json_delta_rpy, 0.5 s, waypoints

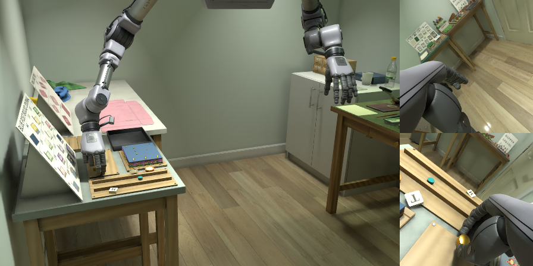R 234 -505 19, 0 1 -100, 96 27 1, 14, tips 15 32 124, 22 61 125, 5 60 125, -12 41 57, -27 39 53. L 217 314 266, 0 0 -100, -100 0 0, 96, tips 15 12 123, 26 -105 124, 5 -106 125, -16 -106 122, -40 -102 103. Base. Camera 1489 -252 595, -94 7 -33, 8 100 0

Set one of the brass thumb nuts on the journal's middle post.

{"right": {"position": {"x": -3.7, "y": 12.1, "z": 19.2}, "rotation": {"roll": 0.1, "pitch": -0.1, "yaw": 10.1}, "grip": 0.00, "thumb": {"thumb_x": 0.8, "thumb_y": 8.8, "thumb_z": -2.5}, "index": {"index_x": -0.5, "index_y": -4.7, "index_z": -1.5}, "middle": {"middle_x": 0.0, "middle_y": -4.5, "middle_z": -1.8}, "ring": {"ring_x": 0.1, "ring_y": 0.4, "ring_z": -0.8}, "little": {"little_x": 0.1, "little_y": 0.4, "little_z": -0.9}}, "left": {"position": {"x": 0.0, "y": 0.1, "z": 0.0}}, "base": {"forward": 0.2, "left": 0.0, "turn_left": 0.0}}
